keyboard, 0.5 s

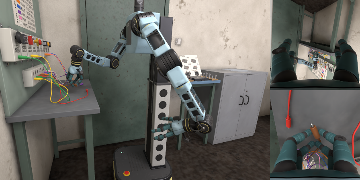R -407 212 1022, -24 94 22, -70 -1 -71, 13, tips 18 -14 131, 19 16 132, -19 7 131, -19 -8 131. L 140 378 731, -76 39 52, -52 12 -85, 112, tips 19 66 131, 19 -66 131, -19 -66 131, -19 66 131. Base. Camera 1101, 1 24 97, 100 -2 0

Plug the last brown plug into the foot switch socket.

R> d5 r1 s14 x13
